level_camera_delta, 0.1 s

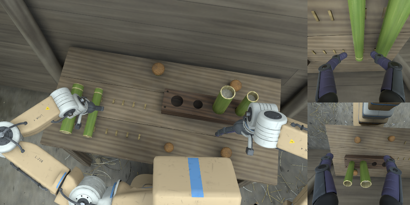R 291 1046 268, 0 100 0, -99 0 17, 126, tips 0 -74 146, 0 74 147. L -258 1240 448, 6 94 34, -99 0 17, 59, tips 0 38 146, 0 -38 146. Base. Camera 2091, 0 94 35, 100 0 0

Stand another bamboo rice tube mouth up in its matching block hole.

R500500500 L500505500500500500498t500498500i500502500 B500500500
